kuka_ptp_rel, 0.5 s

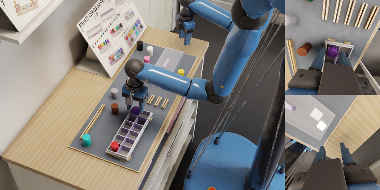R joints 0 -4 112 0 -108 -45, 404 -216 81, 0 0 -100, 70 -71 0, 46. L joints 8 3 101 0 -104 -98, 448 269 63, 0 0 -100, -100 0 0, 46. Torso joints 763. Base. Camera -40 1305 1344, 28 -63 -72, -92 -40 -1

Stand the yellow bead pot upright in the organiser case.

L: PTP_REL {A1 -13.64, A2 -4.27, A3 7.82, A4 0.02, A5 -3.57, A6 13.64}
